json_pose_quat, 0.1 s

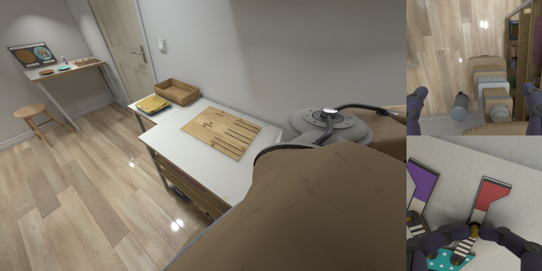R -39 -574 22, 0 0 -100, 96 29 0, 8, tips 0 -12 129, 0 12 129. L 384 143 410, 0 0 -100, 0 -100 0, 126, tips 0 75 146, 0 -74 147. Base. Head -50 45. Camera 69 -65 583, 45 -54 -71, -77 -64 0
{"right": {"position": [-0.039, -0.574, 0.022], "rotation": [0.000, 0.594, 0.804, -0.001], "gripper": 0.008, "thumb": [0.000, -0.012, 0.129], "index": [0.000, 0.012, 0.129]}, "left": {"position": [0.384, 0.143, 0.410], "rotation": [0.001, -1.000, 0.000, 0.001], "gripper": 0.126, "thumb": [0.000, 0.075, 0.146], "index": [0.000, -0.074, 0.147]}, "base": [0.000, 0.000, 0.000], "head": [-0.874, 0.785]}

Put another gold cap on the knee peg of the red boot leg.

{"right": {"position": [-0.039, -0.575, 0.022], "gripper": 0.000, "thumb": [0.000, -0.011, 0.128], "index": [0.000, 0.009, 0.128]}, "left": {"position": [0.384, 0.142, 0.410]}, "head": [-0.871, 0.785]}
